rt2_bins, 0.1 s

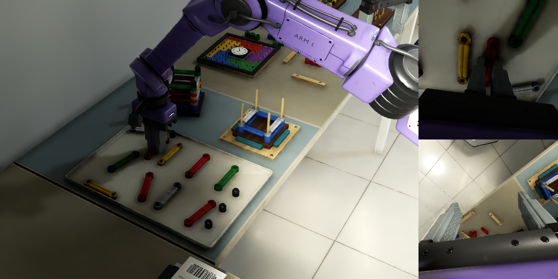R 359 8 1042, 0 0 -100, 0 100 0, 94. L 509 509 799, 0 0 -100, 87 48 0, 15. Base. Camera -453 886 1622, 69 -37 -62, -48 -88 0

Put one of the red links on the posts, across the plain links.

0 128 128 128 128 128 128 0 128 128 131 128 128 128 229 128 128 128
